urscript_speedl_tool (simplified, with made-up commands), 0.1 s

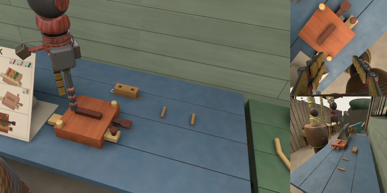R -192 446 487, 0 100 1, 49 0 -87, 70. Camera 1450, 4 66 75, 100 -7 0

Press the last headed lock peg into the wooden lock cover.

halt
